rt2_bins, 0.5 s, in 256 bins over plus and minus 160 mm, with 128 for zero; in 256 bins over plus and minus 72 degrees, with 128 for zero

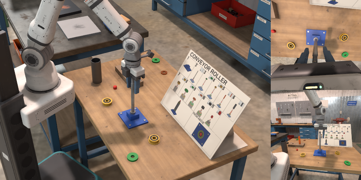R 253 -389 976, 0 0 -100, -23 -97 0, 46. Camera -757 -1294 1943, 61 54 -59, 66 -75 0

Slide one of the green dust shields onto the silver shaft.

0 128 128 128 128 128 128 98
